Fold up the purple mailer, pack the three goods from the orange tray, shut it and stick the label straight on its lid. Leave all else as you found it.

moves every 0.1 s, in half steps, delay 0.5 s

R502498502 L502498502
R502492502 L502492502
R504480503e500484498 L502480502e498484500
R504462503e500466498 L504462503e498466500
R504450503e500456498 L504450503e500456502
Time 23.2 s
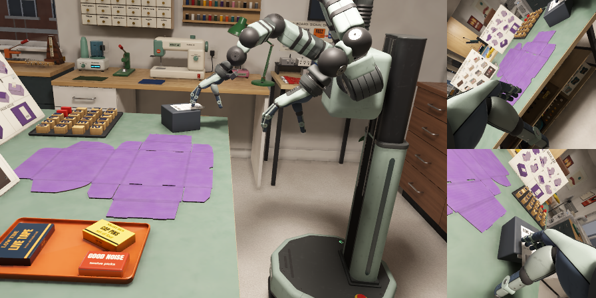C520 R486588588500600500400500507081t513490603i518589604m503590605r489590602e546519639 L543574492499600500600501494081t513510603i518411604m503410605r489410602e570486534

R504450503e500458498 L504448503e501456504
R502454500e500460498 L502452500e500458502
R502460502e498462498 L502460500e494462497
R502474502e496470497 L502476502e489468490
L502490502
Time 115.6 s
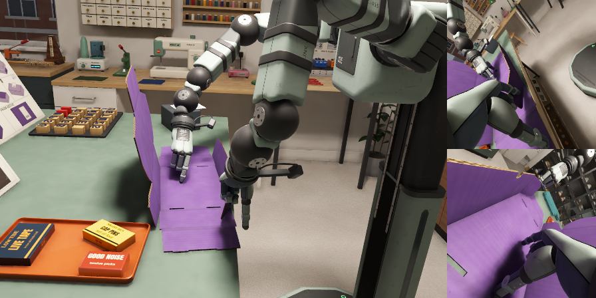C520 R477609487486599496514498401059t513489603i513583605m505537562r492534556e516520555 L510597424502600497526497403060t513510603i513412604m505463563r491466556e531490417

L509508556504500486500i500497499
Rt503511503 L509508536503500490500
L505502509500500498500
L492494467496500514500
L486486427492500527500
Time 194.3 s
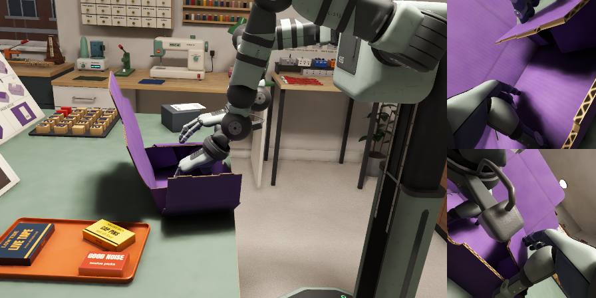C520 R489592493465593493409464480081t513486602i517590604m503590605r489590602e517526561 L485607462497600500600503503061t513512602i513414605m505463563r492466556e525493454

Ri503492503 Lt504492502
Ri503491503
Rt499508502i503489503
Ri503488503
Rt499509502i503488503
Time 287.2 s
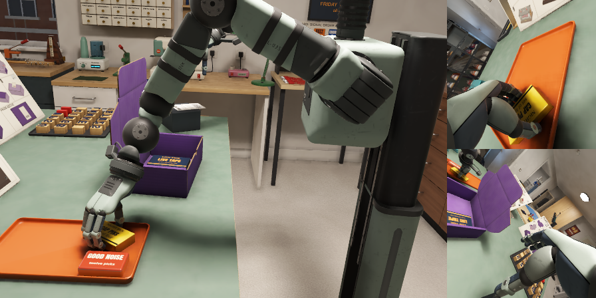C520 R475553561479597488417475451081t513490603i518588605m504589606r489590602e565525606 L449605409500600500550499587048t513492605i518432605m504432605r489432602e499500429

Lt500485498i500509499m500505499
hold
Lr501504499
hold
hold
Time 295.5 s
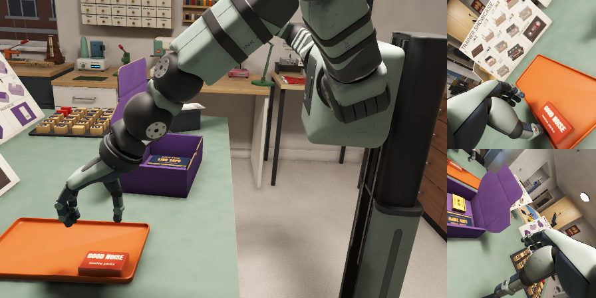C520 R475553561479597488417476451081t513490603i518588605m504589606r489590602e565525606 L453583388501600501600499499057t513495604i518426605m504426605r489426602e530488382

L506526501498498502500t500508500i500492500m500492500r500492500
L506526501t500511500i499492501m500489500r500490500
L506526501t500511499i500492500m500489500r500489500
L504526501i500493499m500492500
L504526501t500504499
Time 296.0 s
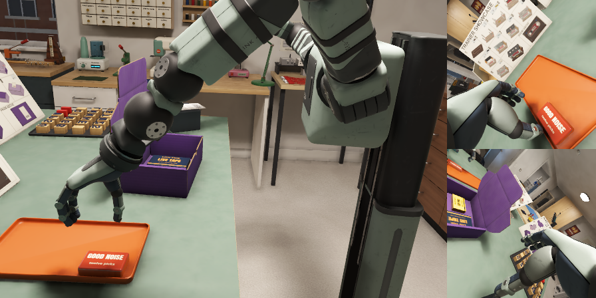C520 R475553561479597488417476451081t513490603i518588605m504589606r489590602e565525606 L453584389500600501600500499058t513496604i518425605m504425605r489425602e529489381

L502524500i500497499
L502524500
L502524498
L502526498
L504526501
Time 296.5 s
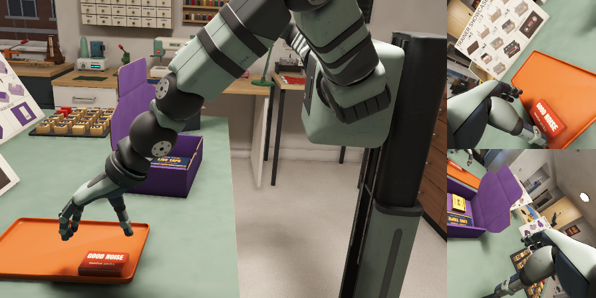C520 R475553561479597488417476451081t513490603i518588605m504589606r489590602e565525606 L454591389500600500600500500081t513509604i518413605m504411606r489411603e526492380

L504524501
L502524498
L502526498
L502522498
L502512500
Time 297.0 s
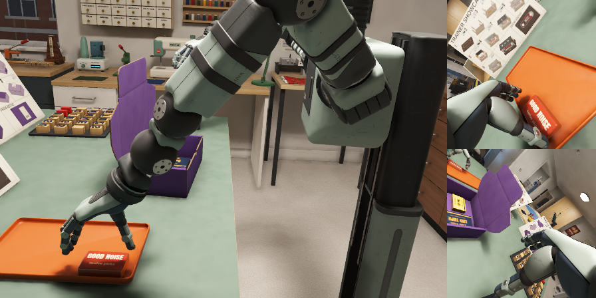C520 R475553561479597488417476451081t513490603i518588605m504589606r489590602e565525606 L454598389500600500600500500081t513510603i518411604m504411606r489411603e522497380

L502504500
hold
hold
Lt500496501i500503501m500503500r500503500
Lt500495501i500505501m500504499r500504500
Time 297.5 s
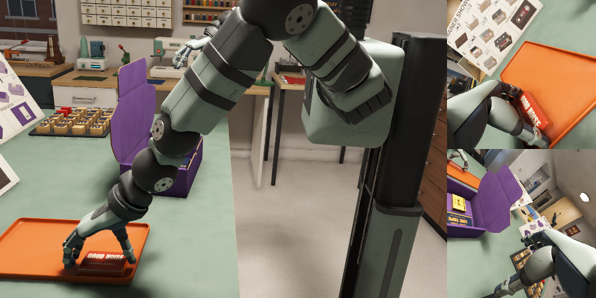C520 R475553561479597488417476451081t513490603i518588605m504589606r489590602e565525606 L454604389499600500600501500081t513511603i518411604m504411606r489411603e520500379

Lm500504500
Lt501493501i500505500m500505500r500504500
Lt501490501i500505500m500506500r500504500
Li500505500
Lt500490501i500505500m500505500r500504500
Lt500496501i500501500m500501500r500505500
Lt500492501i500505501m500503500r500507500
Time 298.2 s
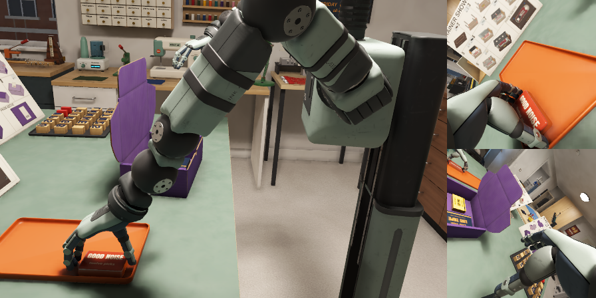C520 R475553561479597488417475451081t513490603i518588605m504589606r489590602e565525606 L454604389500600500600500500081t512510603i518416605m504415605r489415603e520500379

Lt500485501i500508501m500504500r500501500
Lt500481501i500510501m500505500
Lr501501500
Lm500506500
hold
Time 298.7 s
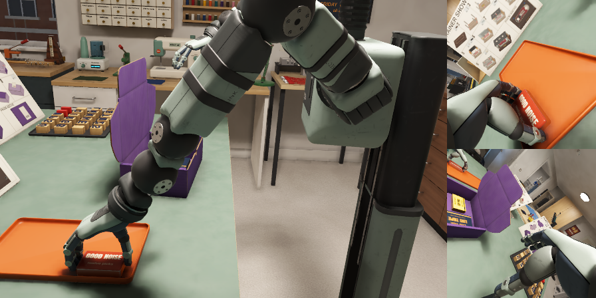C520 R475553561479597488417476451081t513490603i518588605m504589606r489590602e565525606 L454604389500600500600500500072t513504604i518419605m504419605r489420602e520500379

Lr500502500
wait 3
L502484500
L502452500
L501416506500506500500
L506390517500512500500e553438513
L517398541500530500500
L529432567500552500500
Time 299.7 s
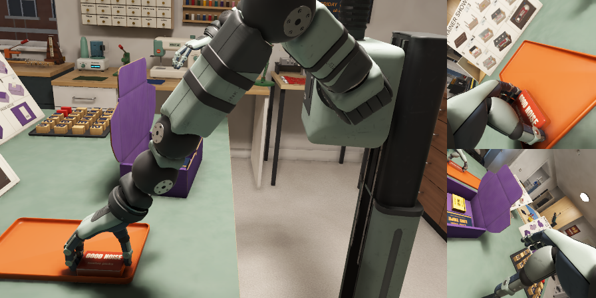C520 R475553561479597488417476451081t513490603i518588605m504589606r489590602e565525606 L454604389500600500600500500070t513503604i518420605m504420605r489419602e520500379

L535468585500570500500
L536490594500576500500
L538498596502576500500
L540502596502576500500
L539502602502576500500
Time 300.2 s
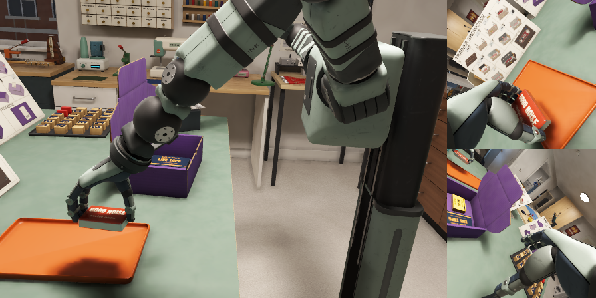C520 R475553561479597488417475451081t513490603i518588605m504589606r489590602e565525606 L458582397499600499598500478070t513503604i518420605m504420605r489419602e532486382

L538502610500574500500
L535502618500570500500
L528500625502562498500
L521500628502554498500
L517500627502546500500
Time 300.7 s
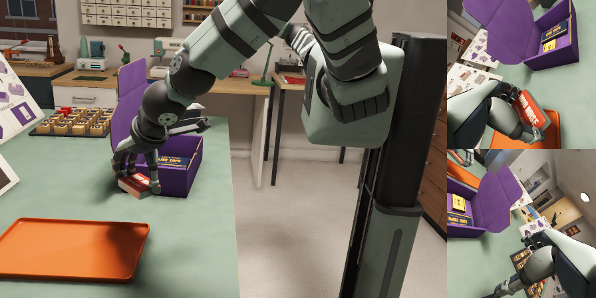C520 R475553561479597488417476451081t513490603i518588605m504589606r489590602e565525606 L467581423499600499561500421070t513503604i518420605m504420605r489419602e529485385

L515500629502540500500e449512576
L513498629500536500500e453516578
L511498600500526500500e465514566
L507498549502512500500
L503498508
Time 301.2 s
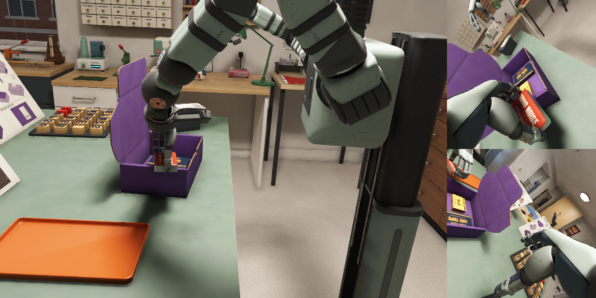C520 R475553561479597488417476451081t513490603i518588605m504589606r489590602e565525606 L474582456499600499511499401070t513503604i518420605m504420605r489419602e516485402

hold
hold
hold
hold
L500500498
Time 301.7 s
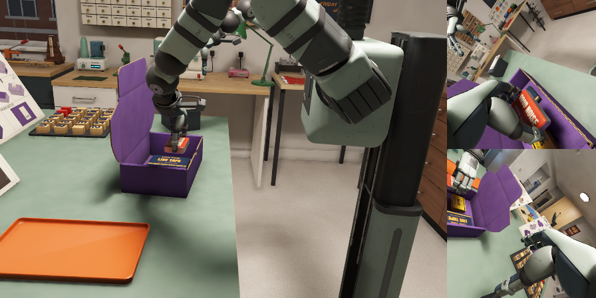C520 R475553561479597487417475451081t513490603i518588605m504589606r489590602e565525606 L476582476500600499492499400070t513503604i518420605m504420605r489419602e509487415

hold
L501498494
Lt499483501
hold
L502504498
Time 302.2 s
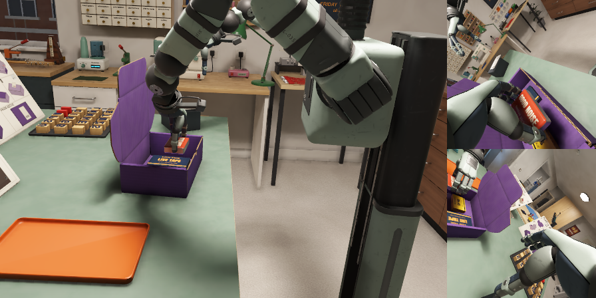C520 R475553561479597488417475451081t513490603i518588605m504589606r489590602e565525606 L475582476500600500492499400070t513503604i518420605m504420605r489419602e509488415

L503536496
L503568492
L503582492
L503576496
L502558498
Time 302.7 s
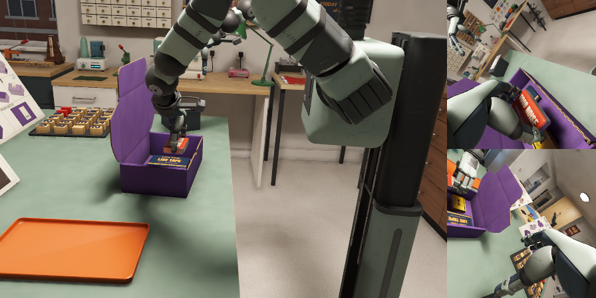C520 R475553561479597488417475451081t513490603i518588605m504589606r489590602e565525606 L475582476500600500492500400070t512503604i518420605m504420605r489419602e509488415

L504538499
L504526497
L503522496
L500512498
hold
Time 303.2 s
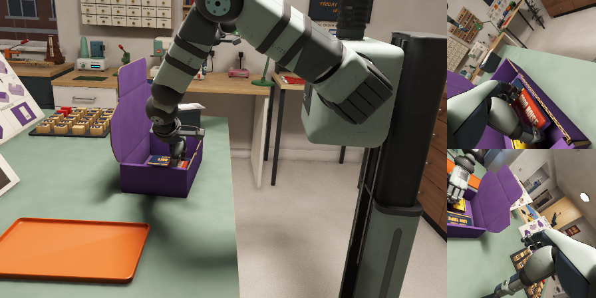C520 R475553561479597488417476451081t513490603i518588605m504589606r489590602e565525606 L475600475500600500492500400070t512503604i518420605m504420605r489419602e500499417

hold
hold
hold
Lt501487501i499507501m500504500
Lt500496500i500502500m500501500r500501500
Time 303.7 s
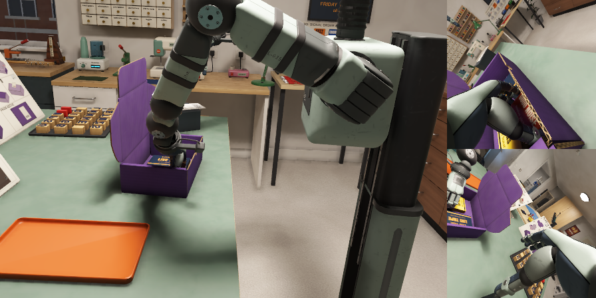C520 R475553561479597488417475451081t513490603i518588605m504589606r489590602e565525606 L475605475500600500492500400070t512503604i518420605m504420605r489419602e498502418

Lt500501500i500499500m500499500r500499500
hold
Lt500501500i500499500m500499500r500499500
Lt500501500m500499500r500499500
Lt500503500i500497500m500497500r500497500
Lt500505500i500496500m500495500r500495500
Lt500503500m500496500r500496500
Lt500500501m500498500
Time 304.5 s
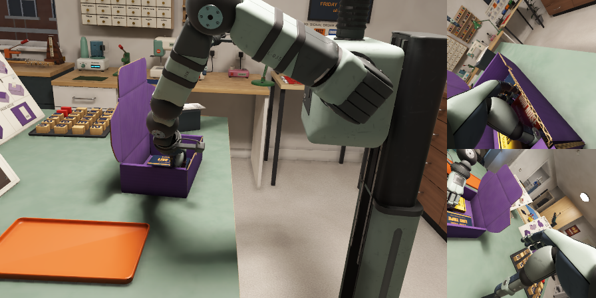C520 R475553561479597488417475451081t513490603i518588605m504589606r489590602e565525606 L475605475500600500492500400074t512505604i518418605m504418605r489418602e498502418

hold
hold
L502496498
L502476498
R503500496 L502448498
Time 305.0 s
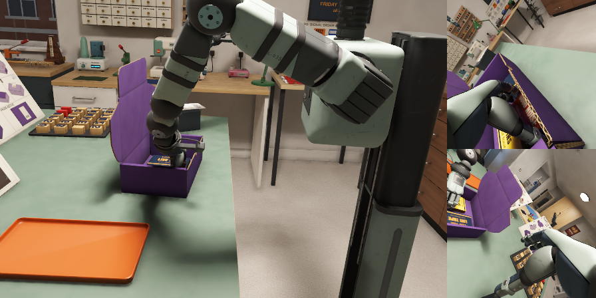C520 R475553561479597488417475451081t513490603i518588605m504589606r489590602e565525606 L475605475500600500492500400081t512509604i518414605m504414605r489414602e498502418

R503502496 L502416498
R502502498 L501396494500498500500
R502502498 L500402472504490501500
L499424445508480503500
R501502494 L499462431516462504500
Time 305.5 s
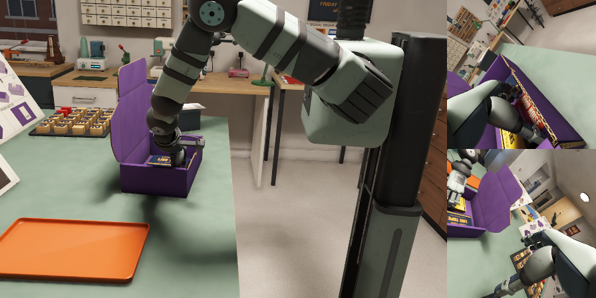C520 R475553561479597488417476451081t513490603i518588605m504589606r489590602e565525606 L475600475500600500492500400081t512508604i518414605m504414605r489414602e501498417

L501494432521446507500
R501502496 L503512436523438507500
R500502500500502500500 L504514438523436507500e535530408
R502504500 L504514440523436509500e536540410
L505514444523440509500e532544424
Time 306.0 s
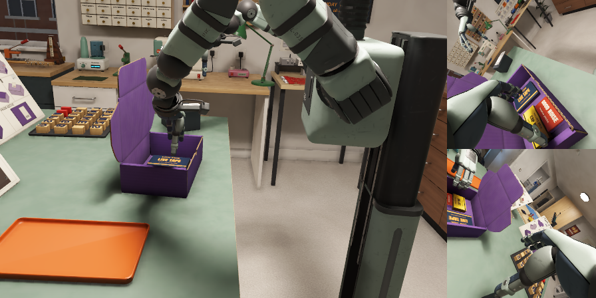C520 R475554561479597487417475451081t513490603i518588605m504589606r489590602e565525606 L475579466497600505507506400081t512508604i518414605m504414605r489414602e514486404

R502502498 L505510464513462506500e518530456
hold
hold
hold
hold
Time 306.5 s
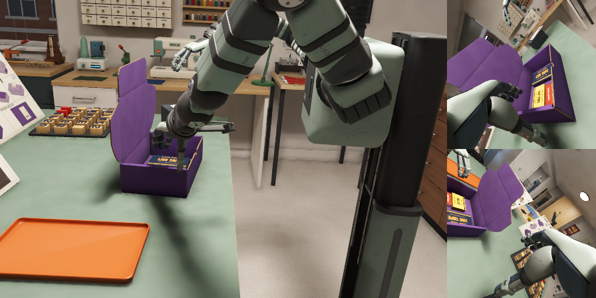C520 R475555561479597488416475451081t513490603i518588605m504589606r489590602e565526606 L475583451482596522557529423081t512508604i518414605m504414605r489414602e523494381

hold
R503496496 L504498499502500500500
hold
hold
hold
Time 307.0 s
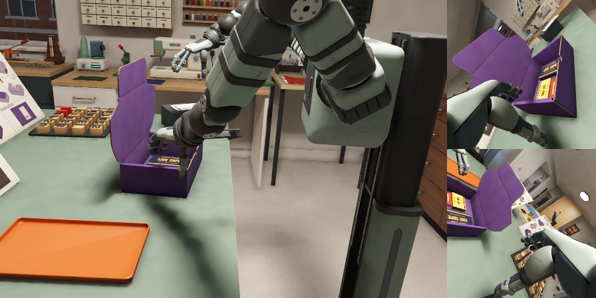C520 R474555561479597488416476451081t513490603i518588605m504589606r489590602e565526606 L475584450479595522562530427081t512508604i518414605m504414605r489414602e524495379

R477482465500510498500 L502516500t500503499i500497499m500497500r500496500
R453466429503520496500 L504534503500502500500
R436466409503524496500 L500538500r500497500
R429474410500524498500 L498532498
R426490417500524500500 L502518498
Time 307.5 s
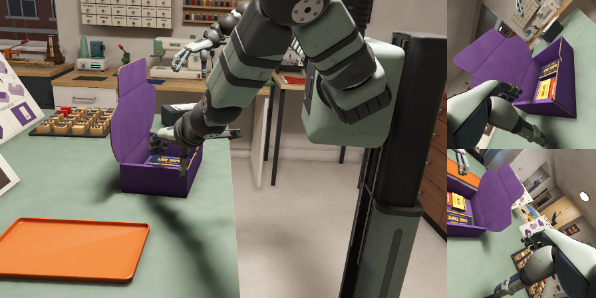C520 R474555561479597488416476451081t513490603i518588605m504589606r489590602e565526606 L475584450479595523562531427081t512508604i518414605m504414605r489414602e524495379

R425502425500524502500e404458433 L506508501500500500500
R423514429499522504500 L504506501
R425520427497520504500 L502506500
R445516414499516504500 L502506500
R467508399499512504500 L502508500
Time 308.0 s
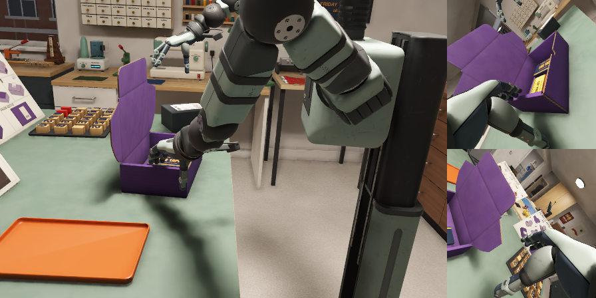C520 R457549541480598493407479469081t512490603i518588605m504589606r489590602e543507595 L475591450480595523561531427081t512510603i518411604m504411605r489410602e519501379

R484502391500510502500 L502510498
R492502398499508504500e449488410 L502512498m499501501
R499504435498504516500
R503510476496502528500 Lm499503502
R508508501495500534500
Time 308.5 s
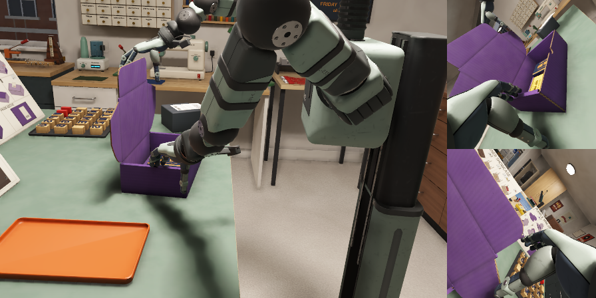C520 R441552519477597496404476485081t513490603i518588605m504589606r489590602e522500574 L475593450479595524561532427081t512511603i518411604m504410604r489410602e518503379

R510502503495500536500 Lm498505502
R510498499495500536500 Lm499504502
R511500495495500534500 Lm499505502
R513502496495498534500
R517508496495498536500 L500510500m500506502
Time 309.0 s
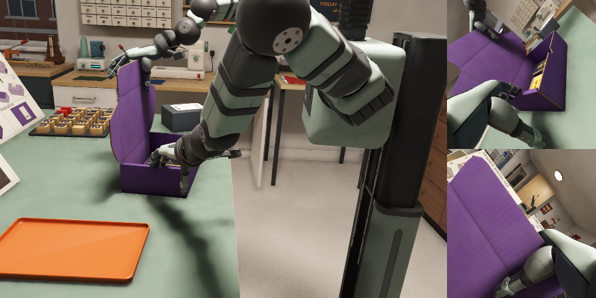C520 R440554504460592496409460489081t513490603i518588605m504589606r489590602e516500565 L475593450479594525560533427081t512511603i518411604m504408604r489410602e518504378

R519518496495500534500
R519530494496500532500e494480471 Lm500506502
R517552494497500526500t501502501e490438410 Lm500507502
R510568499497500522500e482426348
R496558501496502528500e474446307 Lm501507502
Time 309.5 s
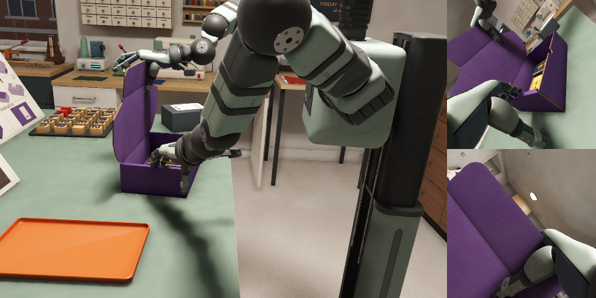C520 R442552503434574492426433491081t512488603i518588605m504589606r489590602e516503569 L475593450478594525560533427081t512511603i518411604m503408605r489410602e518504378

R490548503495502534500 Lm501507502
R482540502495500536500
R475532503495498534500
R481522504497498522500t500499500 Lm499509502
R492514503
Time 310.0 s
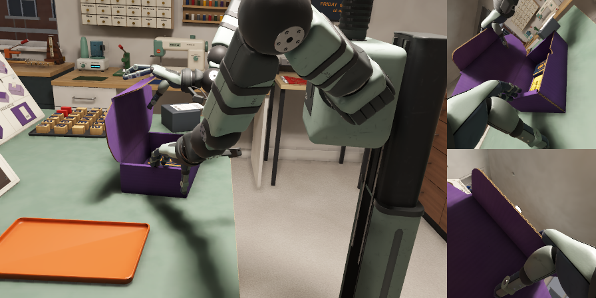C520 R446561503418557491444418493081t513490603i518588605m504589606r489590602e513493546 L475593450478594525560533428081t512511603i518411604m503409605r489410602e518504378

R496510501500500502500i499495502
Ri499494502 Lm500509502
hold
Ri499493503
Rt499500500 Lm500510502
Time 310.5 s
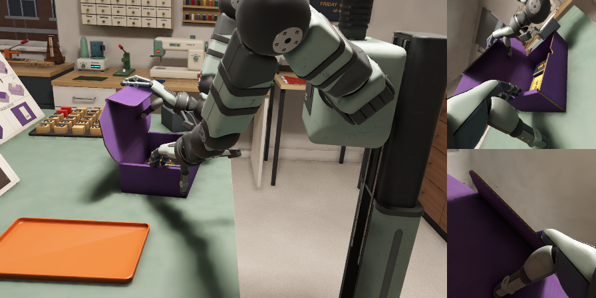C520 R442566503407536489464407495081t513489603i518593603m504589606r489590602e507501525 L475593450478594525560533427081t512511603i518411604m504409605r489410602e518504378

Ri499493503
Ri499491503
Ri499491503
Ri499491503 Lm500511502
hold
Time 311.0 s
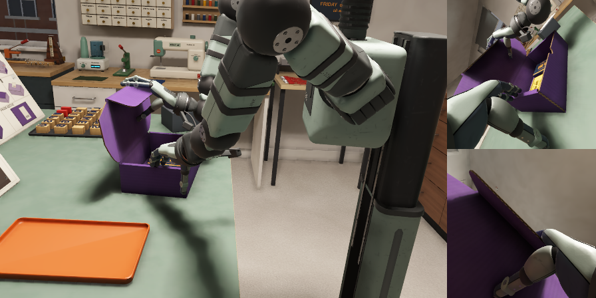C520 R442566503407536489464407496081t513489603i518593603m504589606r489590602e507502525 L475593450478594525560533428081t512511603i518411604m503409605r489410602e518504378

Ri499491503
Ri499490503
Rt499501500i499489503
Lm500511502
Ri499490503
Lm500512502
hold
Rt500502500
Ri500489503
Rt500503501
Rt500503501
Rt500504502i499489503
Rt500505502 Lm500512502
Rt500506502
Rt500506501
hold
Ri499488503
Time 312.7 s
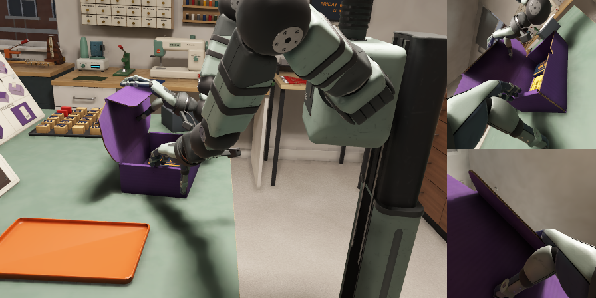C520 R441566503407536489465407496081t513489603i518589604m504589606r489590602e507502525 L475593450478594525560534428081t512511603i518411604m503410605r489410602e518504378

Ri499487503 Lm500512502
Ri499486503
Rt499506501i499486503
Ri499486503
Rt499504500
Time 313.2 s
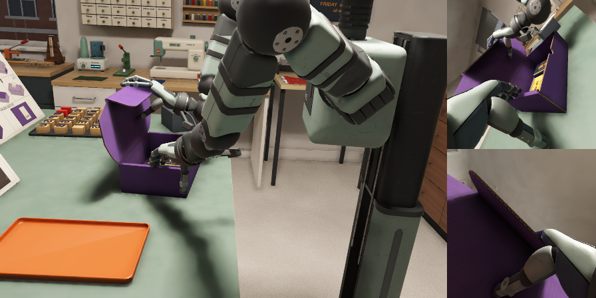C520 R442566503407536489464407496081t513490603i518589604m504589606r489590602e507502525 L475593450478594525560534428081t512511603i518411604m503410605r489410602e518504378

Rt499503500
hold
hold
Rt499504501
Lm500513502
hold
hold
hold
hold
hold
hold
Lm501512502
hold
hold
hold
hold
hold
Ri500487503
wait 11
Ri499487503
hold
Lm500512501
hold
R508502501501500490500
R524488501503500476500
R532472502504498472500t499500500 Lm500511502
R532464500505498474500t500496500
R529460498503498476500i499494501
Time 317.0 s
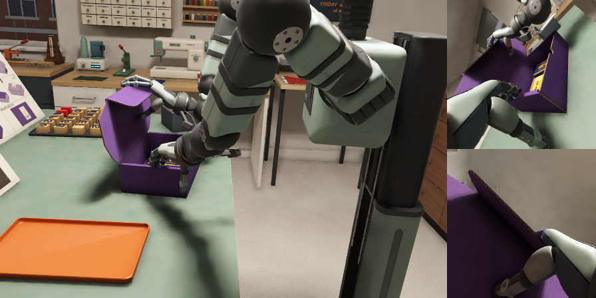C520 R442566503407536489464407496081t513491603i518588604m504589606r489590602e507502525 L475593450478594525560534428081t512511603i518411604m503410605r489410602e518504378

R527452510503496480500t501497500i500507499e537498642
R527442536502490482500i501512498e566468608
R529448552504484486500i501513497e582438553
R524466550503486492500e561444510
R514482542501488496500e530480514 Lm500510502
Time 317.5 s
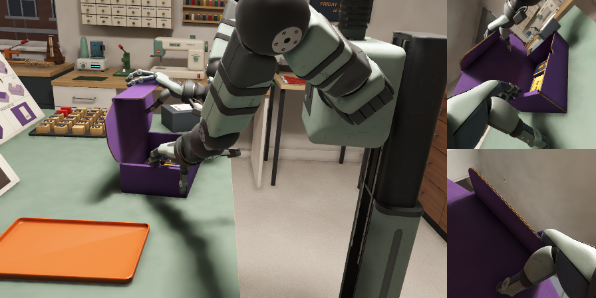C520 R448560502416554491447416494079t512491604i517576607m504589606r489590602e514492546 L475593450478594526560534428081t512511603i518411604m503411605r489410602e518504378

R509490542500490498500e518502533
R508490545500490500500e520512545
R507492535e517510537 Lm500510502
R504496517e508506519
R502500502498498500500e499504504
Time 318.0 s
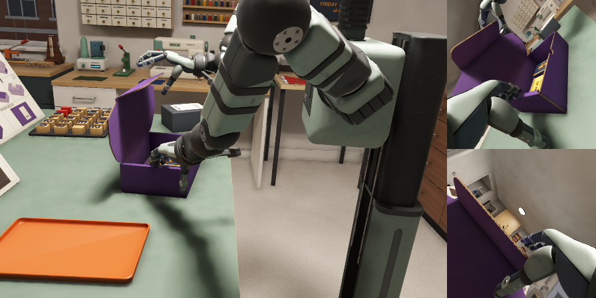C520 R455550512425564485437423487081t513490603i518587605m504589606r489590602e529483562 L475593451478594525560534428081t512511603i518411604m503411605r489410602e518504378

Re498502500
R500500500500500500500
hold
hold
hold
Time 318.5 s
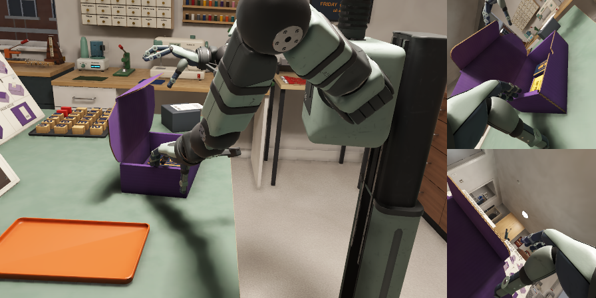C520 R456548520426564480438424483081t513490603i518586605m504589606r489590602e532484569 L475592451478594525560534428081t512511603i518411604m503411605r489410602e518504378

hold
hold
hold
hold
hold
hold
hold
hold
hold
hold
Lm500509502
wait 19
Lm499510502
hold
hold
hold
hold
hold
Lm500509502
hold
hold
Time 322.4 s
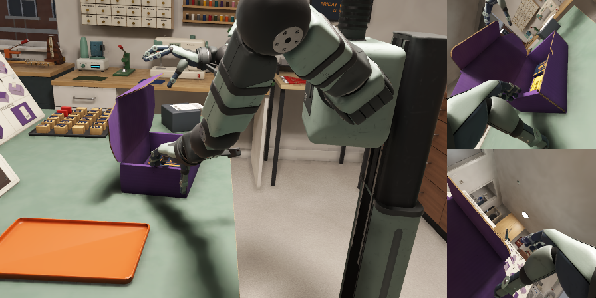C520 R456548520426564480438424483081t513490603i518586605m504589606r489590602e532484569 L475593450478594525560534428081t512511603i518411604m504410605r489410602e518504378

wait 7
Lm500510502
hold
hold
hold
Lm501509502
hold
hold
hold
R528508530510480485500t500502501i500498500m500497500r500496500 L499480494497506496500t500492501i500507501m500506500r500503500
R557518558518458470500t500506501i500495500m500494500r500492500 L496450487496512497500t500491501i500509501m500508500r500507500
R577520575521450462500t500509501i500492500m500491500r500489500 L487442478499526506500t500491501i500508501m500503499r500510500
R577522575523450465500t500508501i500497499m499500500r500496500 L480458465502540512500i500504500m500504499r500505500
R560530567522446471500t500508502i500501499m499500500r500499500 L472476454504546515500t500496501i500503501m500501500r500504500
R537542557521440481500t500496499i500505499m500499500r500498500 L466484451506546515500t500499500i500501500m500503500
R511552554517438494500t500496499i500501500m500496500r500496500 L466486453506546513500
R493558550513436506500t500499499i500497500m501496500 L470482456504546515500t500501500
R486560543508434515500t500503500m500496500 L474480456504546515500t500501500
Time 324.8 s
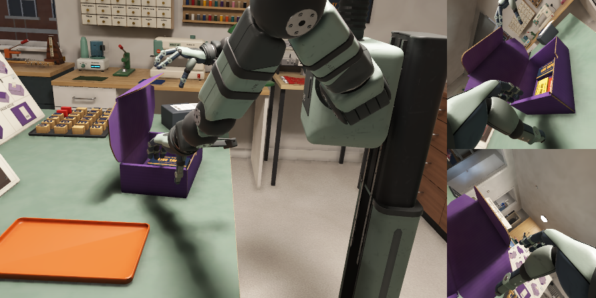C520 R468552531448580471433440457073t513495604i517578607m504582606r489581602e552478576 L473584447479594528549534420070t512502604i518420605m504417605r489418602e525499376

R483560538506436519500i500497500m500496500 L476480456506546515500
R477560535506436519500t500503500 L474482454506546515500
R478556531506442519500t500505501i500498500m500499500 L476484456504542513500
R487536522502464512500t500519500i500490500m500495499 L486492472501526508500
R499512510501486504500t500500499i500500499m500499500 L497496490
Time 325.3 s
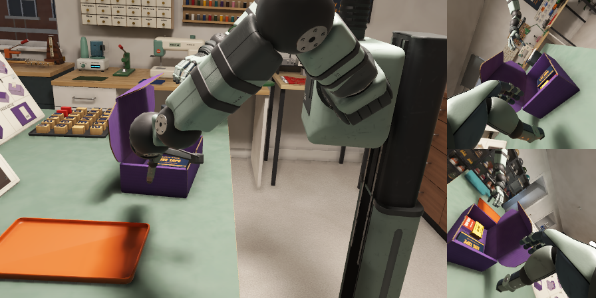C520 R474565544472589463464455418070t513497605i517579606m503581606r489578602e542491585 L464579435481590540507542409067t512500605i518421605m504421605r489420602e523505374

R506498501t500501500i500499500m500498500 L506494501500502502500
Rt500491499i500506500m500502500
R501498496500498500500i500503500 L502500502500502500500
R485496490504486499500 L488498511498514500500
R472492480508472499500 L479492521494530499500
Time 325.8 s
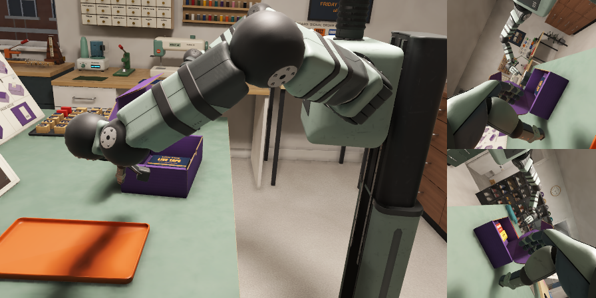C520 R469578552479586455511456411052t513509606i517572606m503575605r489577602e530512589 L458575426487587548474543414067t512501605i518421605m504421605r489420602e517514374

R465488473510464499500 L472490529492538501500
R466488471510462499500 L472490530490538501500
R466486469510464499500 L473488537490536501500
R465486463508466501500 L472488545492534501500
R466490451504478501500e455530447 L475492553496522501500
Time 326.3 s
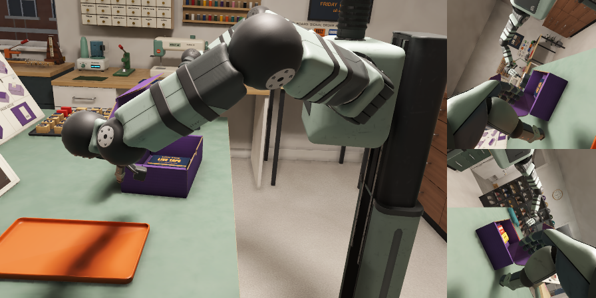C520 R468577550482588455518458411062t513502605i518577605m503577605r489577602e526516588 L457574427490587548467542416067t512501605i518421605m504421605r489420602e513517377

R465494443500490500500e462516451 L476496559
R468496441500498500500e466514453 L480496562500502502500
R473496442 L484498560
R481498447500504502500 L491498555500496500500
R490498454 L498498546
